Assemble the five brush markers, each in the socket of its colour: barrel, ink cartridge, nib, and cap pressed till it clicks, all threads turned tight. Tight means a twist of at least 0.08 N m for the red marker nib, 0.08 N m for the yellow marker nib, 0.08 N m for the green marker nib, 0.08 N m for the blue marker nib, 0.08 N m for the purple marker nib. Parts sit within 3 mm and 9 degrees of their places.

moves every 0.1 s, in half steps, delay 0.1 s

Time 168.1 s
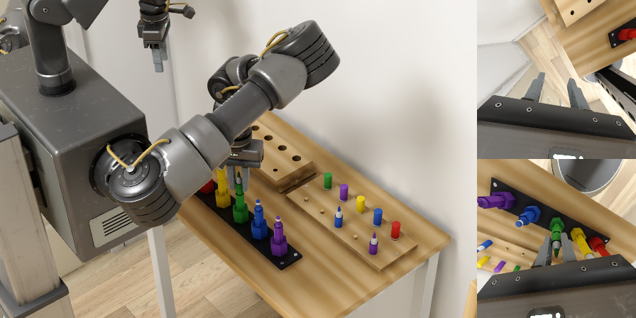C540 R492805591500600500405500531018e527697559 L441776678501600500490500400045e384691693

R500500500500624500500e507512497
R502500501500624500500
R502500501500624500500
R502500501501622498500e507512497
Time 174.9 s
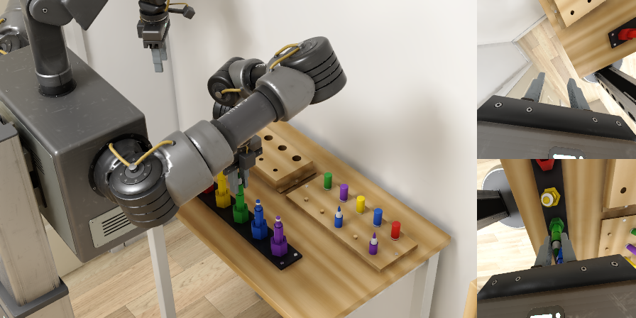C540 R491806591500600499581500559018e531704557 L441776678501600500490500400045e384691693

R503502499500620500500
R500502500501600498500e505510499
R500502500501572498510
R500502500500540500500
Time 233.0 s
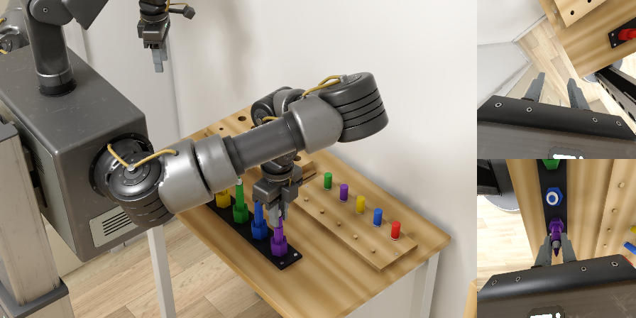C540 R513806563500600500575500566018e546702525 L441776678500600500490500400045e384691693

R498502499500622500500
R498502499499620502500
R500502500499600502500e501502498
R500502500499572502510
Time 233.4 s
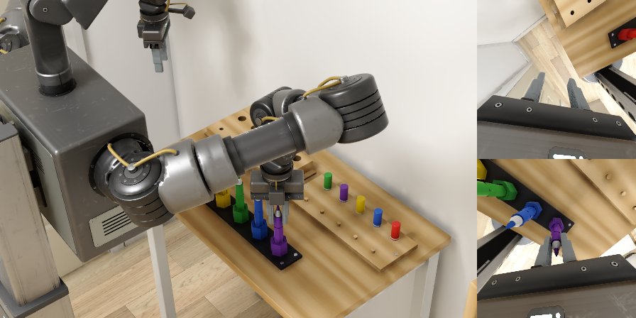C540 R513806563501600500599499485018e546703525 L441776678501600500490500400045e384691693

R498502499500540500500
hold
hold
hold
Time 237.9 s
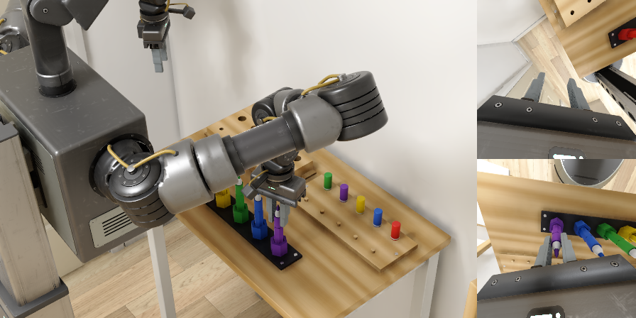C540 R513807563499600500421500561018e545702525 L441776678500600500490500400045e384691693

R500500500500624500500e498496503
R500500500500624500500
R498500499498624499500
R498500499500626500500
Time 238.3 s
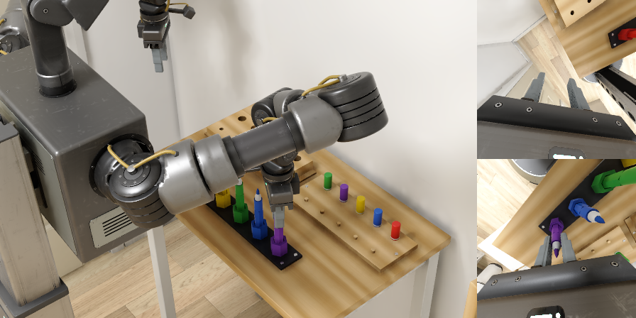C540 R513807563500600500496500600018e546702525 L441776678500600500490500400045e384691693

R499500497500624500500e499498502
R501500498499624502500
R498500499499622502500
R498500499500626500500
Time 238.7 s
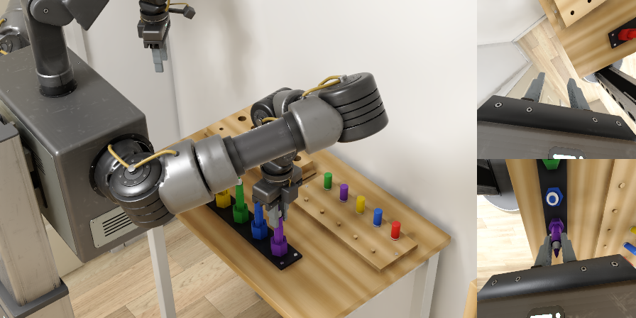C540 R513807564500600500575500566018e546703525 L441776678500600500490500400045e384691693

R499500497500626500500e500500500
R499500497499622502500
R498500499500600500500
R500500500500574500514
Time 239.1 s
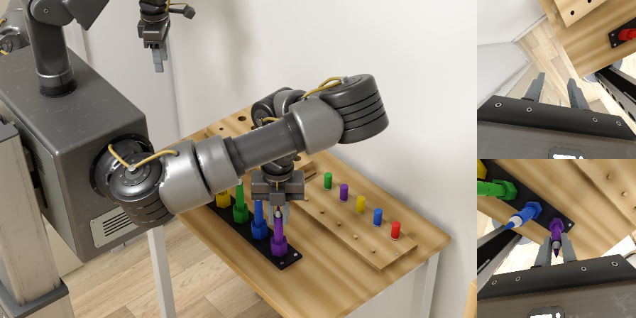C540 R513807563500600500599500486019e546703525 L442776678500600500490500400045e384691693

R500500500500542500500
hold
hold
hold
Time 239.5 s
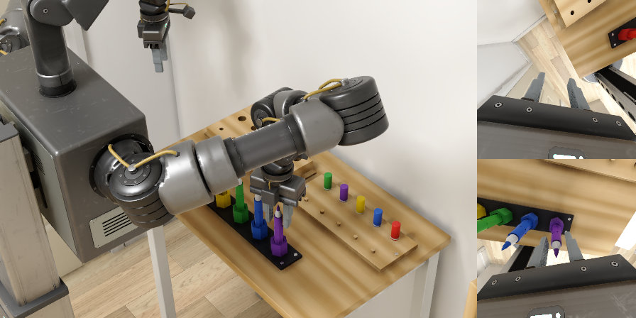C540 R513807563500600500588499453033e546704525 L441776678500600500490500400045e384691693

hold
R500488500
R500472500
R500442500e488444485
R500418500
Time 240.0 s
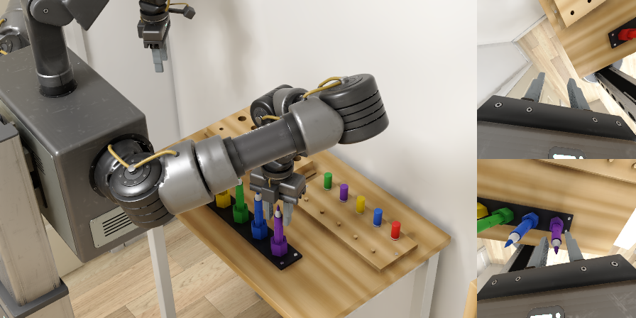C540 R513804563500600500588500453033e546702524 L442776678500600500490500400045e384691693

R506414501500498500500
R518430502500494500500
R552460503500486500500
R584484509500478500500
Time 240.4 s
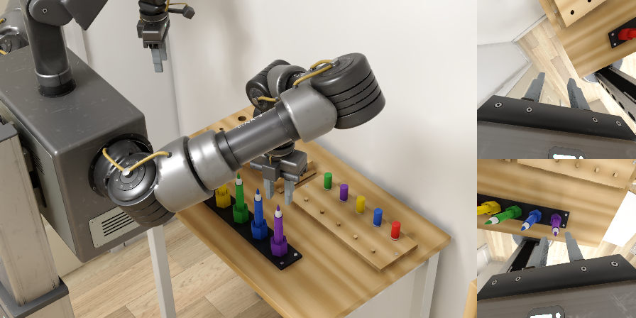C540 R515789564501600500589499454033e543689518 L441776678501600500490500400045e384691693

R606500511499472502500e509506466
R612502512500468500500
R614500513501468498500
R614504513501468498500
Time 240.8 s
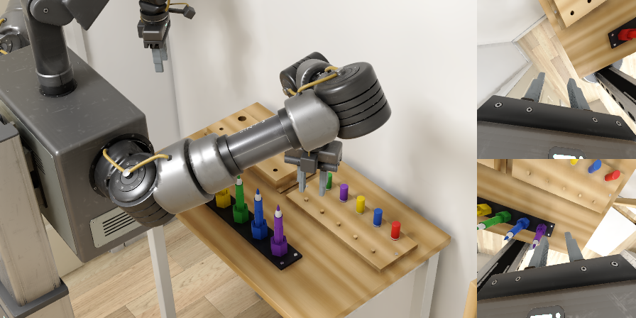C540 R535787566499600500596501472033e544689511 L442776678500600500490500400045e384691693

R614520513498468499500e514538508
R609540513498470499500
R599562511501472498500e517564527
R590576510501474498500e515568530
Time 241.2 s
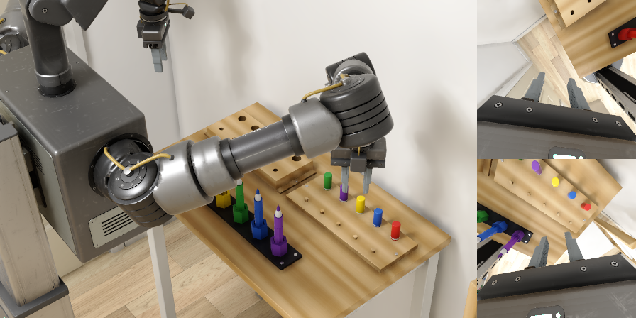C540 R558790568499600500600501494033e546696513 L441776678501600500490500400045e384691693

R581588510499476497500e513582536
R574588510499478497500
R554580507501484498500
R534562506501490498500
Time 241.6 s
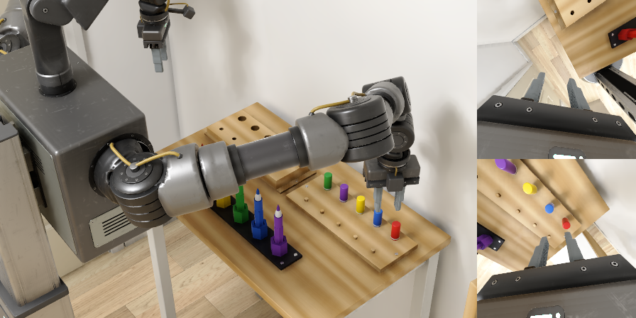C540 R575807570499600500599501511033e549712521 L441776678501600500490500400045e384691693

R512536503e502536508
R502512501e503522499
R500502500
hold
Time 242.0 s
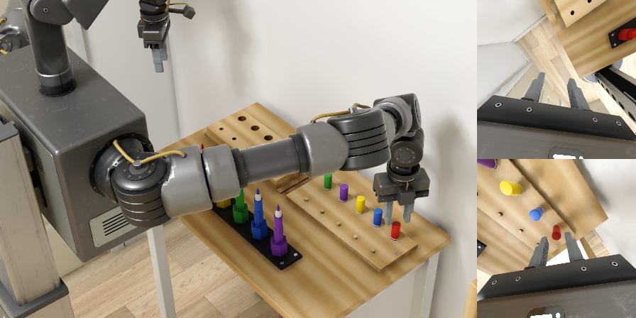C540 R579815571500600500599500516033e549719524 L441776678500600500490500400045e384691693

hold
hold
hold
hold
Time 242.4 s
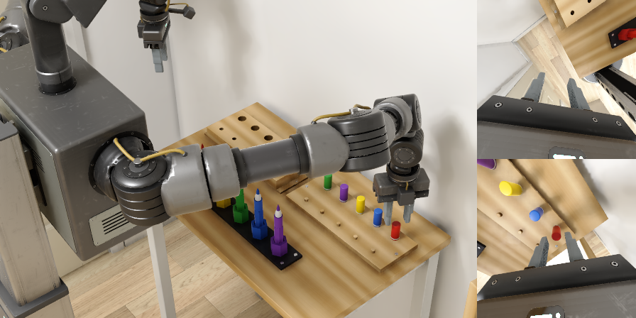C540 R579815571500600500599500515033e549720524 L441776678500600500490500400045e384691693

R500506500
R500516500
R500534500
R500546500
R500542500
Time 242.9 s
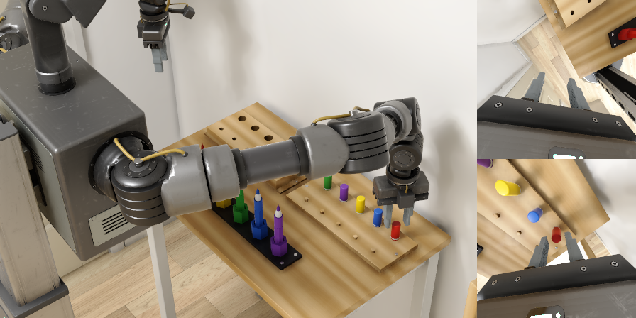C540 R580819571500600500599500515033e549722525 L441776678501600500490500400045e384691693

R500526500
R499510502
R497504501
hold
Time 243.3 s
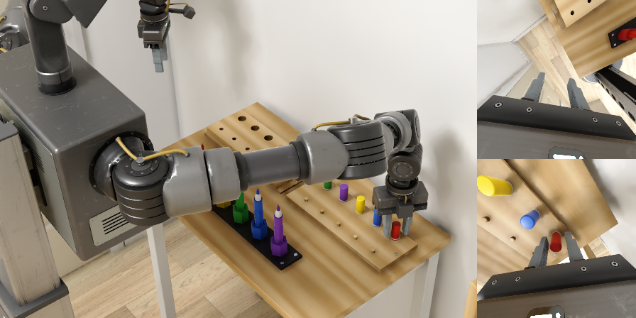C540 R580825571500600500599500515033e548726526 L441776678500600500490500400045e384691693

R500500500500500500476
hold
hold
hold
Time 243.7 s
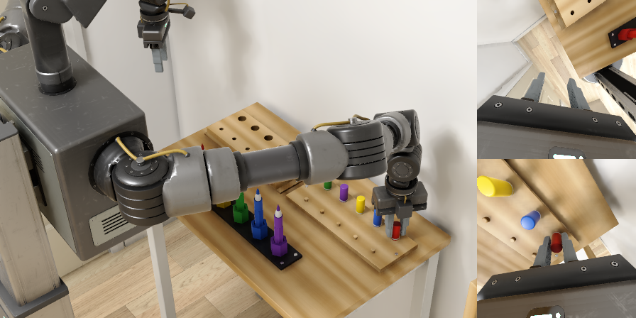C540 R579825571500600500599500515019e548726526 L441776678500600500490500400045e384691693

R500498500
R500488500
R498474499
R495442501
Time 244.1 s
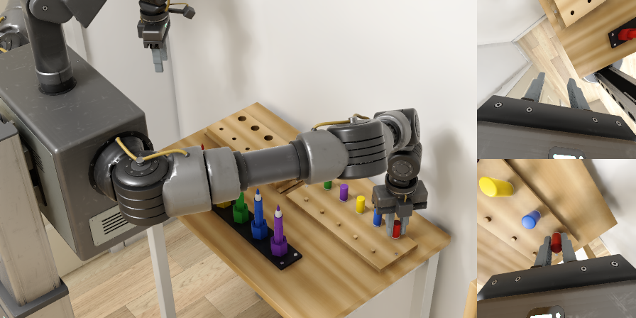C540 R580824571500600500599500515019e549726526 L441776678500600500490500400045e384691693

R485414505
R466398514
R444404522e495430490
R430408530
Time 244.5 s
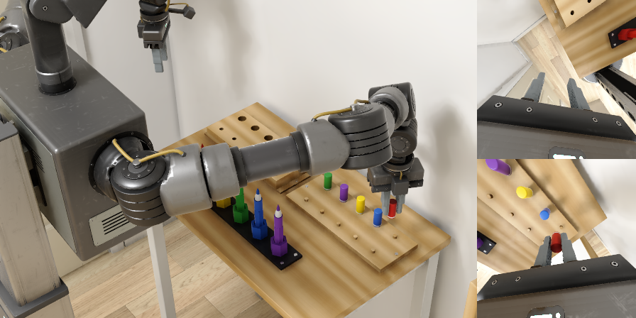C540 R575807573500600500599500515019e549716522 L441776678500600500490500400045e384691693

R422414532
R415424535e483436513
R411434539e479438522
R402458541e482462529
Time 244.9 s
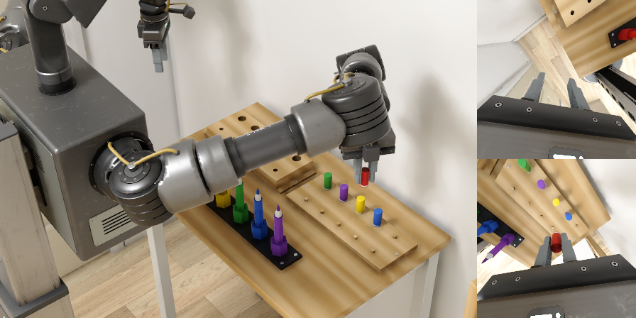C540 R559790580500600500599500515019e547703522 L441776678500600500490500400045e384691693

R396480544e480472540
R392496546e476474551
R392498546e473478556
R392500546
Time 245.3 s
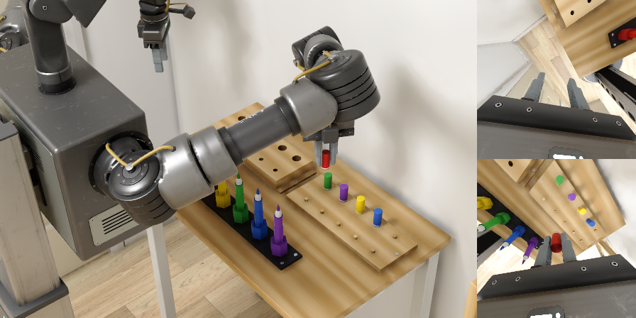C540 R537786589500600500599500515019e542695530 L442776678500600500490500400045e384691693

R393500545
R393500545
R393500545
R392500546e455498573
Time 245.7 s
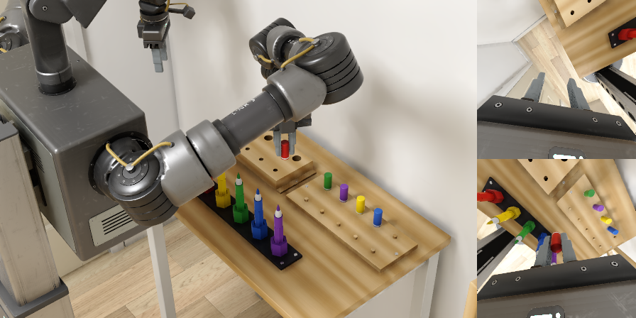C540 R515786598500600500599500515019e536694543 L441776678500600500490500400045e384691693

R392500546e450498575
R393500545e445500574
R393500545e439502573
R395500546
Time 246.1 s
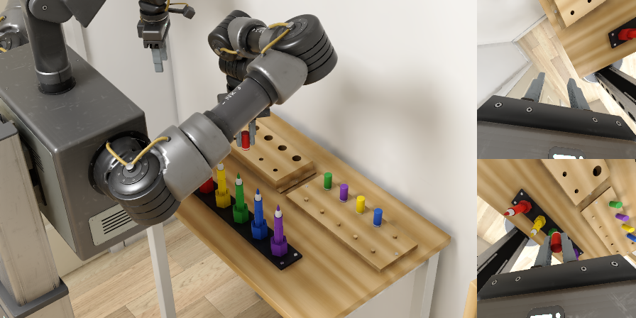C540 R493786608500600500599500515019e526694559 L441776678500600500490500400045e384691693

R396500544
R410502536
R428504529
R459512517
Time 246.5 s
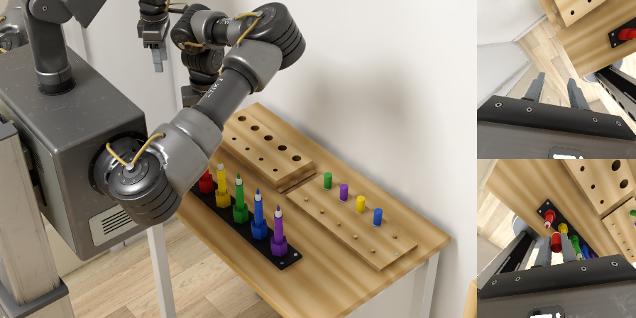C540 R473786616500600500599500515019e513695572 L441776678501600500490500400045e384691693

R484518507
R497514501
hold
hold
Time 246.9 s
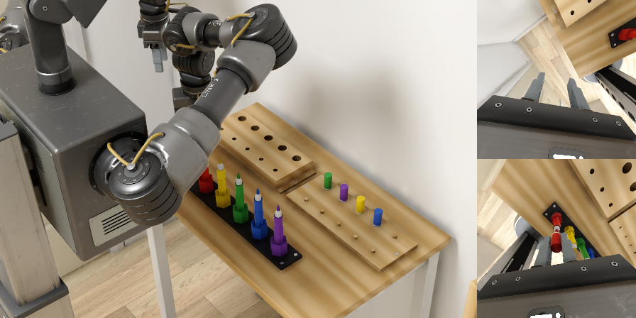C540 R469789618500600500599500515019e509698576 L442776678500600500490500400045e384691693

R500500500
hold
hold
hold
R501504498
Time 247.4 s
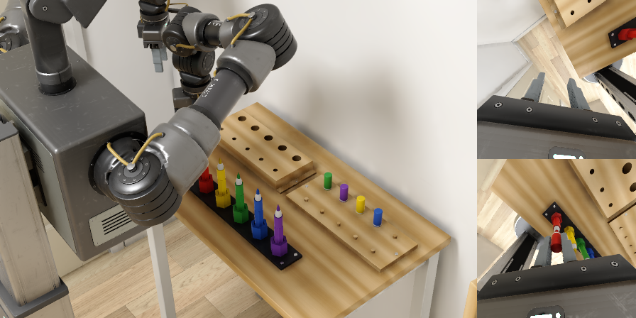C540 R469789618500600500599500515019e509698576 L441776678500600500490500400045e384691693

R502508501
R502520501
R500530500
R501536498
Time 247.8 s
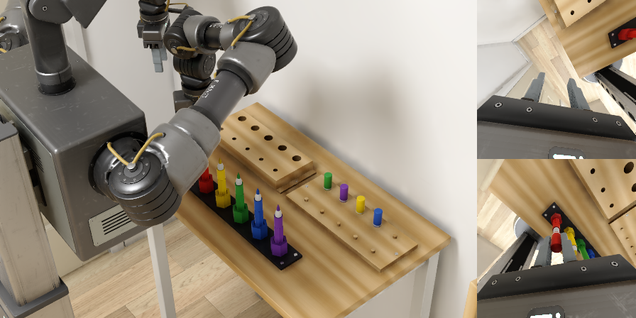C540 R470792618500600500599500515019e509699577 L441776678501600500490500400045e384691693

R500536500e498518508
R500530500
R500520500
R501516498
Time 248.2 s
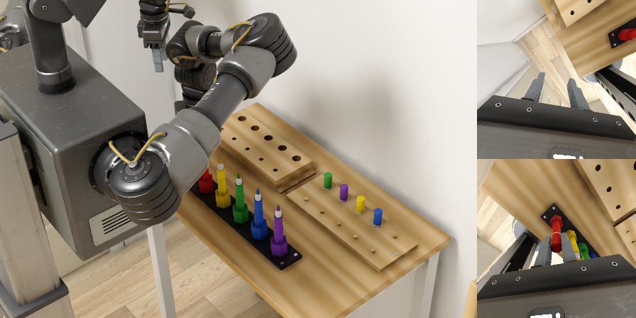C540 R470798618500600500599500515019e509703578 L441776678501600500490500400045e384691693

R501518498
R501524498
R500528500
R502530501
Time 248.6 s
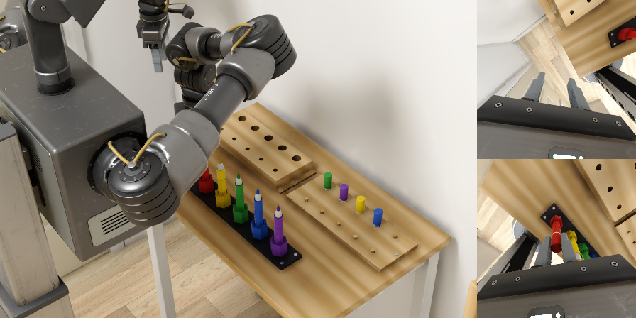C540 R470799618500600500599500515019e509704578 L441776677501600500490500400045e384691693

R503530499
R503530499
hold
R501524498
R501516498
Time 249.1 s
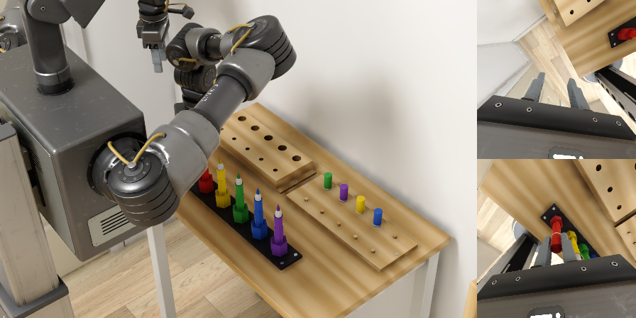C540 R470799618500600501599500515019e509705579 L441776677501600500490500400045e384691693

R501502498
R501486498
R501480498
R501480498
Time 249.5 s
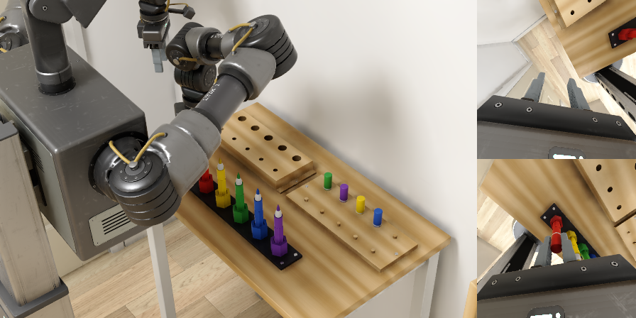C540 R470798618500600500599500515019e509704578 L441777678500600500491500400045e384691693

hold
hold
R500498500
hold
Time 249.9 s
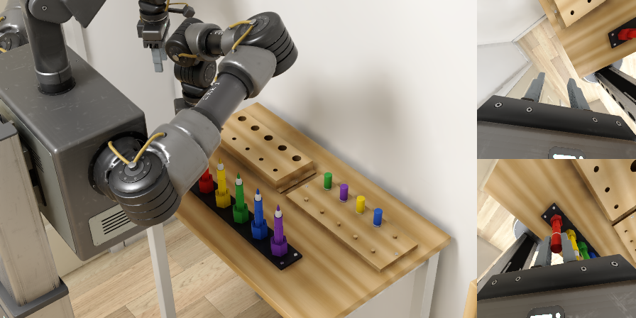C540 R470796618500600500599500515019e509703578 L441776678501600500490500400045e384691693

hold
hold
R501506498
R501514498
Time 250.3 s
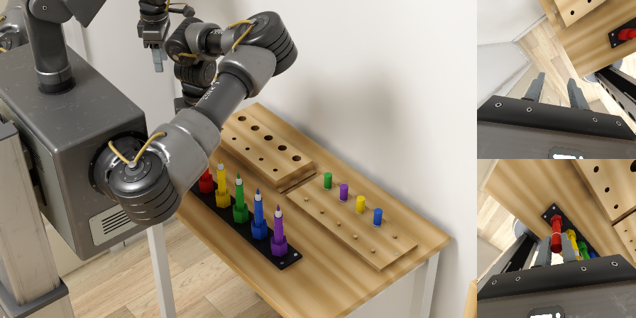C540 R470796618500600500599500515019e509702578 L441776678501600500490500400045e384691693

R501518498
R501516498500500500515
R499510497
hold
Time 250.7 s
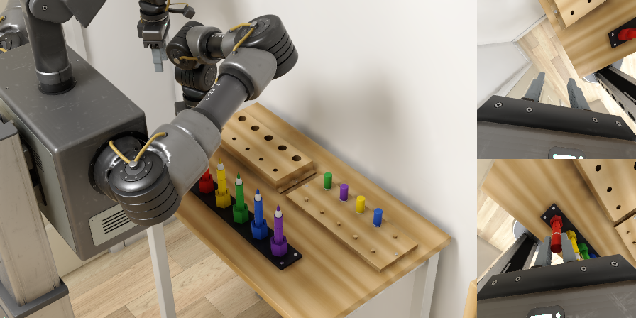C540 R470799618500600500599500515019e509705578 L441776678501600500490500400045e384691693

R500502500
R500498500
R500488500
R500472500
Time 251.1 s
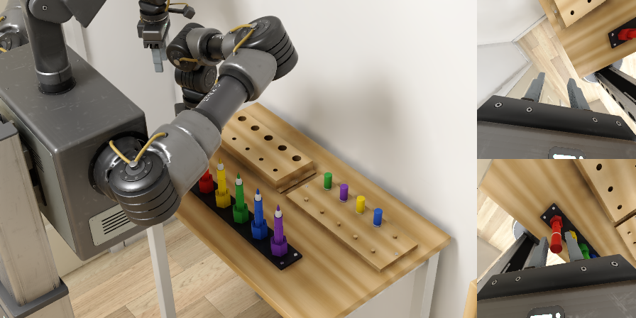C540 R470799618500600500599500515034e509705578 L441776678501600500490500400045e384691693

R500452500
R503440499
R518454494e507460481
R535478489
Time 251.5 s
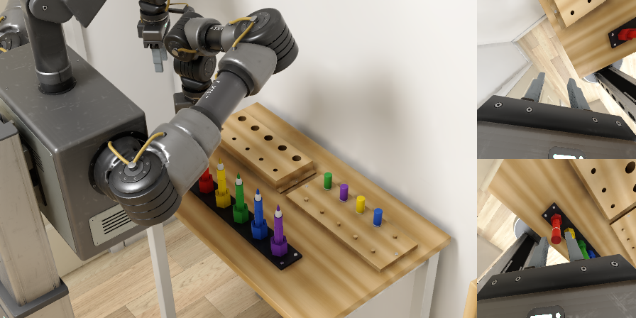C540 R470790618500600500599500515034e509699576 L441776678500600500490500400045e384691693

R568492481
R596498474
R610500469
R611500467
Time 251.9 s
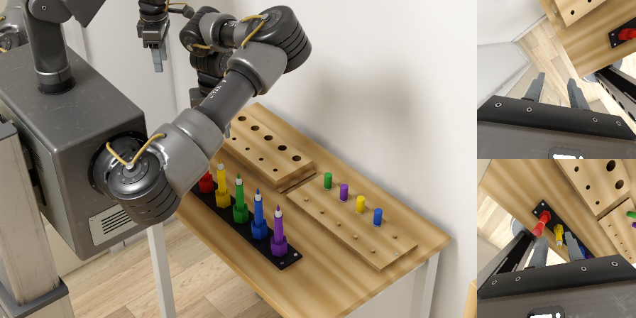C540 R482787615500600500599500515034e517696569 L441776678501600500490500400045e384691693

R610500469
R613500468e546494439
R613500468
R612498470
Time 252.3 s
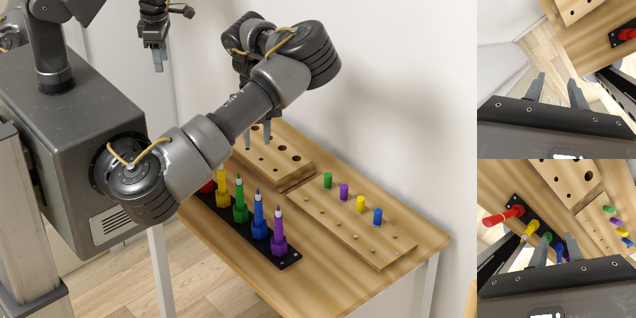C540 R505788608500600500599500515034e529696556 L441776678501600500490500400045e384691693

R613500468
R613502468
R610514469
R607530471e520516470
